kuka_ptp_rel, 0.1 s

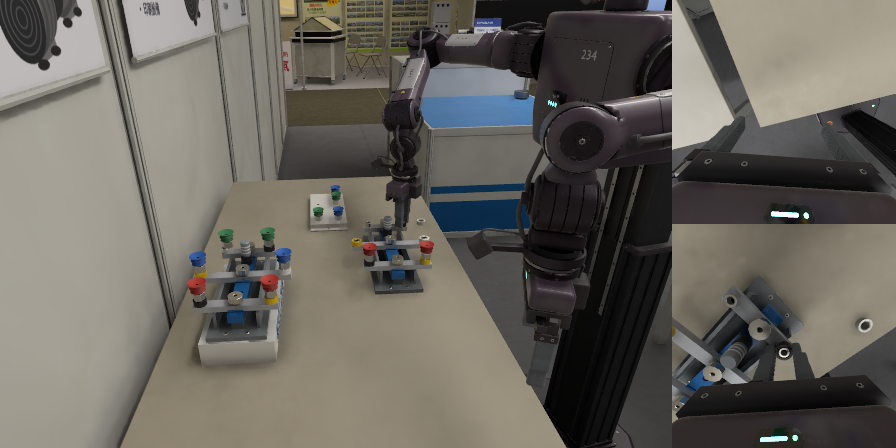R joints 92 61 -122 117 -62 -12 11, 371 -263 73, 0 0 -100, -75 -66 0, 24. L joints 124 68 -135 105 -74 8 92, 436 383 190, 0 0 -100, -52 -86 0, 110. Torso joints 813. Base. Camera 798 792 609, -20 -88 -44, -97 23 -2

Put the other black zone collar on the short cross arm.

R: GRIP(38.4)
